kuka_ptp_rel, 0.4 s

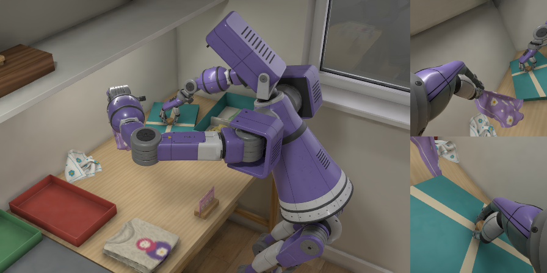R joints 101 40 -98 52 108 -32 -21, 671 -280 40, 0 4 -100, 92 40 2, 16, tips 16 34 123, 21 62 124, 5 67 124, -12 62 122. L joints 118 40 -85 83 90 -39 0, 663 78 301, 25 -23 -94, -69 64 -34, 0, tips 14 -49 122, 23 -57 127, 4 -42 123, -13 -47 122. Torso joints 426. Base. Camera -444 1368 1281, 41 -73 -55, -87 -49 0

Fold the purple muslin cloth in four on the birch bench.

R: PTP_REL {A1 -0.16, A2 -0.12, A3 0.12, A4 -0.21, A5 0.08, A6 0.02, A7 -0.20}
R: GRIP(0.8)
L: PTP_REL {A1 0.08, A2 -0.04, A3 0.19, A4 -0.24, A5 0.25, A6 -0.26, A7 -0.29}
L: GRIP(0.3)
